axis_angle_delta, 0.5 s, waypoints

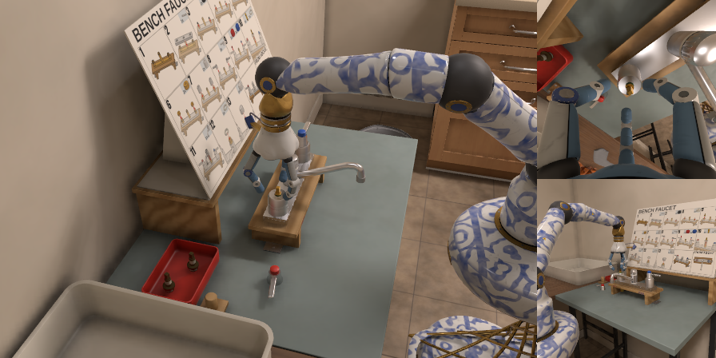R 612 58 149, 0 2 -100, -96 -28 0, 53, tips 0 -34 147, 29 17 147, -30 17 147. Base. Camera 463 954 871, 14 -78 -61, -99 -17 -2

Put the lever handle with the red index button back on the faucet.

position: -0.8 7.9 0.2; rotation: -0.08 0.21 0.98 2.1; gripper: 5.3; thumb: 0.0 0.0 0.0; index: 0.0 0.0 0.0; middle: 0.0 0.0 0.0
base: 0.0 0.0 0.0
